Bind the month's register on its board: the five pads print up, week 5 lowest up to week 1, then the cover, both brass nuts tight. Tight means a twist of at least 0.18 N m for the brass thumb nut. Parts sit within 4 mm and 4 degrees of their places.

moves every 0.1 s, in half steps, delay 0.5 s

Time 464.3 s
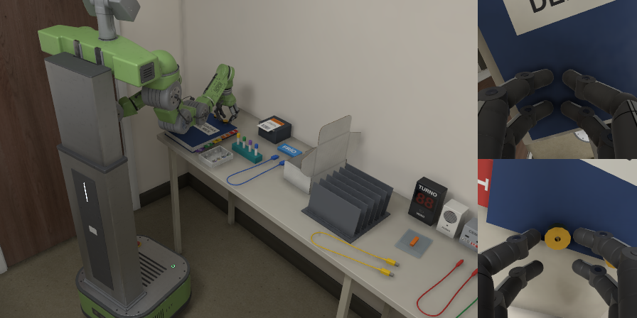C534 R495787779503599510403500525031t519477647i518524647m482523647r482476646e463742704 L441788757512599505538500407008t518512647i518488647m482488647r482512647e370746714

Lm500498502
hold
hold
R501502502
R502502504
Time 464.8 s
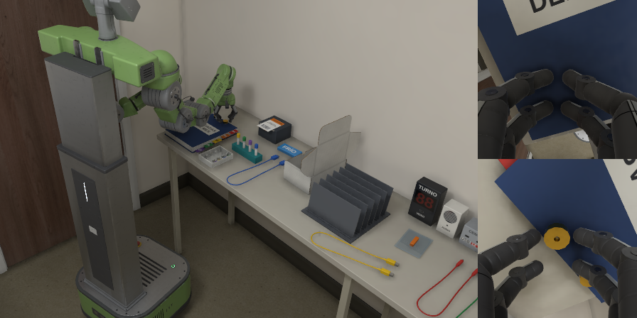C534 R494787779499599511401500486031t519477647i518524647m482523647r482476646e463742704 L441788757512599505538500407008t518512647i518488647m482488647r482512647e370746714

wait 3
R498500501t500505500i500495500m500495500r500505500 Lr500502502
hold
R499500503t500505500i500495500m500495500
Rt500505500i500495500m500495500r500505500
Rt500500499i500495500m500495500r500504500
Ri500499500m500495500r500504500
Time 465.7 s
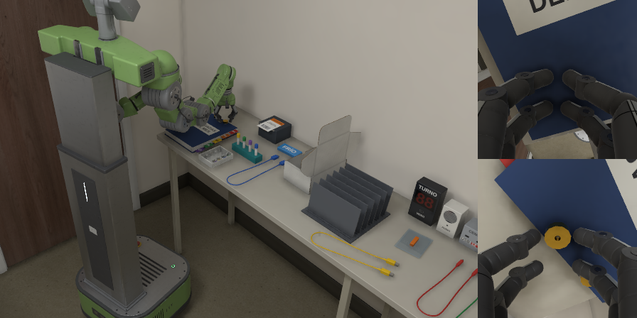C534 R494788779499599511401500486030t519477647i518523647m482523647r482477646e463742705 L441788757512599505538500407008t518512647i518488647m482488647r482512647e370746714

R500500500500504500500t500499499i500500499m500495500r500505500 Lm500497502
R503500501500510500500m500495500
R504500500500526500500t500499500m500495500r500505500
R507500501500542500500m500495500r500505500
R507502501500550500500m500495500r500505500 Lr500503502
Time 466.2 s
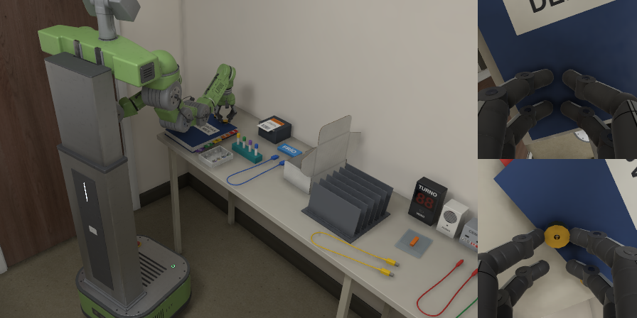C534 R494788779499599511401500486022t519480646i518518647m482515647r482484646e463742705 L441788757512599505538500407008t518512647i518488647m482488647r482512647e370746714

R506502499500552500500m500495500r500505500
R506502499500554500500i500500501m500496500r500505500
R508500498500552500500t500505499i500492498m500492496r500507497
R507500497500552500500t500516494i500477490m500478487r500521488
R507500497500548500500t500526488i500464480m500465475r500534476 Lm500497502
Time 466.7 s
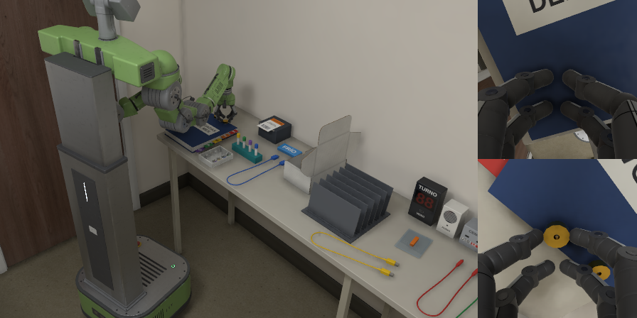C534 R495787779501599511400500508024t519479646i518520646m482509647r482490647e463742704 L441788757512599505538500407008t518512647i518488647m482488646r482512646e370746714

R504500498500532500500t500527487i500462478m500464473r500536474
Rm500464474 Lr500503503
Ri500464479r500535475
hold
hold
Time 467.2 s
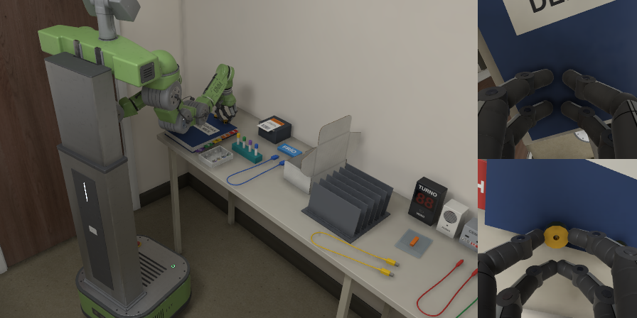C534 R497788779506599509417500555018t518482645i518517646m482504646r482494646e463741704 L441788757512599505538500407008t518512647i518488647m482488646r482512646e370746714

hold
hold
R500498500 Lr500504503
Lm500498503
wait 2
R502498499500516500500 Lm500497503r500504503
R504498498500532500500
R505498496501548502500
R506498493501560502500
R505498491500570500500
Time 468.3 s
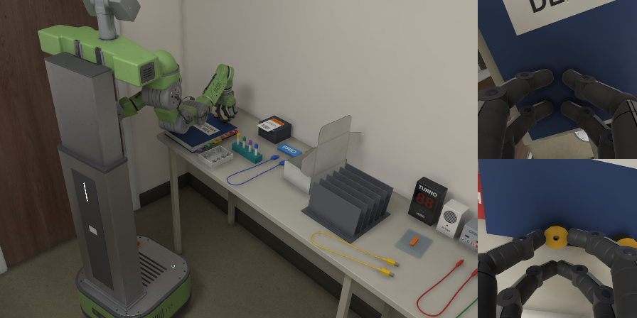C534 R497788779507599509420500560017t518483646i518516645m482504645r482495645e462741704 L441788757512599505538500407008t518512647i518488647m482488646r482512646e370746714

R503498492498570501500
R503498492498562501500 Lm500496503
R502498495500550500500 Lr500504503
R501498497500530500500
Re500506500
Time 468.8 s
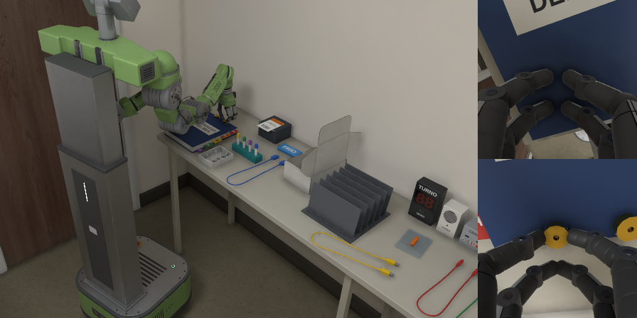C534 R498788777509599506446499584017t518483646i518516645m482504645r482495645e462740704 L441788757512599505538500407008t518512647i518488647m482488647r482512646e370746714

R500498500
hold
R500498500500502500500 Lm500495503
R499498498500514500500t501526487i499464480
R500498496500530500500
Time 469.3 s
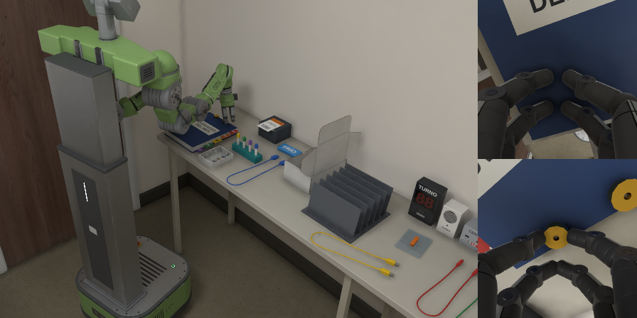C534 R499788776510599501486500599017t518483646i518516645m482504645r482495645e462737705 L441788757512599505538500407008t518512647i518488647m482488647r482512646e370746714

R499498494500548500500i499464480
R498498492500562500500i499464479
R498498490501570502500i499464479
R496498491501570502500i498464479 L496530497
R497498493500562500500i498464479
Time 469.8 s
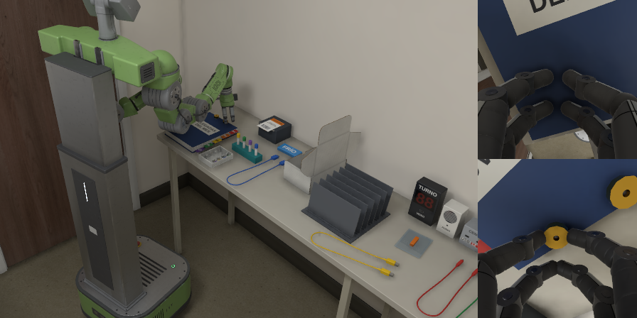C534 R499788775511599501491500600017t518483646i518516646m482504645r482495645e462737705 L441788757512599505538500407008t518512647i518488647m482488647r482512646e370746714

R497498495500550500500i498464479
R498498496500530500500i498464479
Ri498464479
Ri498464479 Lm500494502
Ri498464479
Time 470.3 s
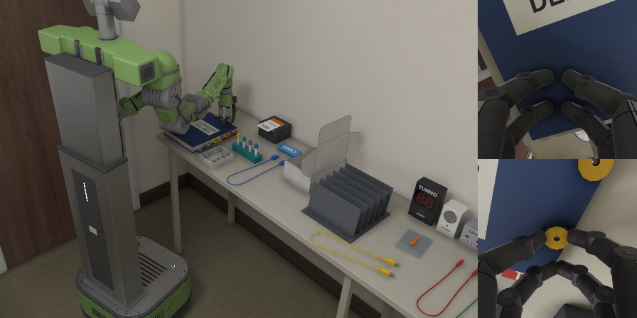C534 R498788773509599496544500590017t518483645i518516646m482504645r482495645e462734705 L441788757512599505538500407008t518512647i518488647m482488647r482512647e370746714

R500498500500504500500i498464479
R499498498500516500500i498464479 Lm500495503
R496498497500530500500i498464479 Lr500505504
R496498495501548502500i498464479 Lr500506504
R493498494501562502500i498464479
R491498495500570500500i498464479
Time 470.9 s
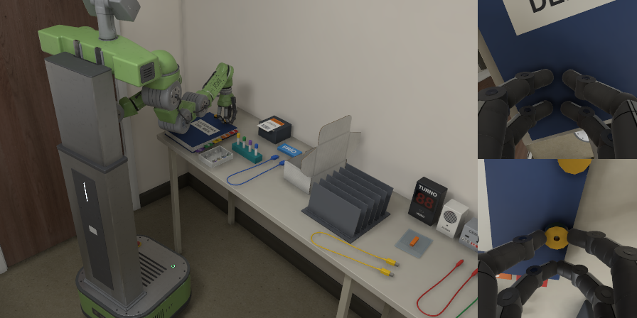C534 R498788772509599494559500580017t518483645i518516646m482504645r482495645e462732706 L441788757512599505538500407008t518512647i518488647m482488646r482512646e370746714

R489498496500570500500i498464479
R490498498500562500500i498464480
R493500499500550500500i498464480 Lr500507504
R495498498500530500500i497464479
R497498499i497463479
